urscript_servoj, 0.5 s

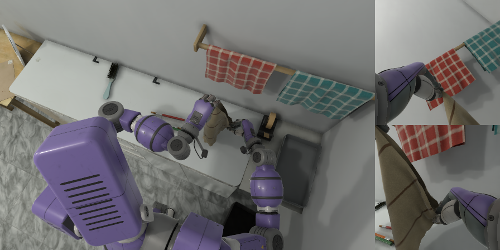R joints 38 43 -24 97 80 -39 16, 533 -140 954, 6 75 -66, 98 8 17, 0, tips 14 41 125, 21 50 126, 4 50 126, -13 47 122. L joints 90 19 -85 122 -18 -92 84, 522 -70 1167, 81 -15 -57, -57 6 -82, 0, tips 15 -41 125, 23 -50 126, 4 -46 124, -12 -47 122. Torso joints 484. Base. Camera 144 -190 1965, 30 21 -93, 39 -92 -8
servoj([0.6664, 0.7482, -0.4251, 1.6940, 1.4036, -0.6762, 0.2857]) # right
rq_move(255) # right
set_thumb([0.014, 0.041, 0.125]) # right
set_index([0.021, 0.050, 0.126]) # right
set_middle([0.004, 0.050, 0.126]) # right
set_ring([-0.013, 0.047, 0.122]) # right
servoj([1.5785, 0.3288, -1.4862, 2.1231, -0.3167, -1.6018, 1.4659]) # left
rq_move(255) # left
set_thumb([0.015, -0.041, 0.125]) # left
set_index([0.023, -0.050, 0.126]) # left
set_middle([0.004, -0.046, 0.124]) # left
set_ring([-0.012, -0.047, 0.122]) # left
set_torso([0.484])
set_base([0.000, 0.000, 0.0000])

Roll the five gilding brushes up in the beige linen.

servoj([0.6185, 0.7966, -0.4015, 1.7892, 1.2737, -0.6243, 0.3550]) # right
set_thumb([0.016, 0.059, 0.119]) # right
set_index([0.020, 0.040, 0.122]) # right
set_middle([0.005, 0.044, 0.123]) # right
servoj([1.5586, 0.3769, -1.4699, 2.1569, -0.2908, -1.5783, 1.4746]) # left
set_thumb([0.016, -0.057, 0.119]) # left
set_index([0.020, -0.039, 0.121]) # left
set_middle([0.004, -0.045, 0.123]) # left
set_base([0.000, 0.000, -0.0002])
